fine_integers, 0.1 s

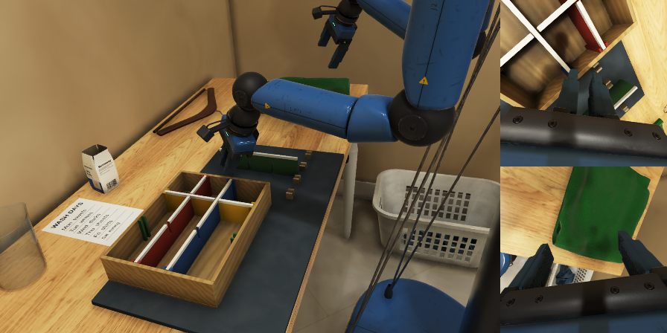R 457 -374 231, 44 -18 -88, 59 -68 44, 94. L 508 176 124, 41 -7 -91, 71 -59 37, 19. Base. Camera 31 832 616, 45 -72 -53, -87 -48 -9
45678,-37410,23076,25537,10200,4999,9400,50785,17627,12353,25518,12603,5102,1906,0,0,0

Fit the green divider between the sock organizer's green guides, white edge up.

45630,-37459,23074,25541,10200,5011,9400,51041,13838,12381,26651,10099,5148,1906,10,2,2
